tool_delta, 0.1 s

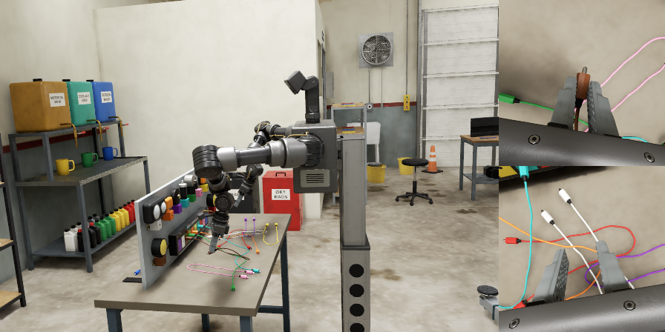R -97 599 2267, -49 87 8, 16 0 99, 33. L -190 647 1735, -31 95 -3, -14 -2 99, 14. Base. Camera 1584, -1 17 98, 100 5 0

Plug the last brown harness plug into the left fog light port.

R500500500 L550511526490516522493 B500500500
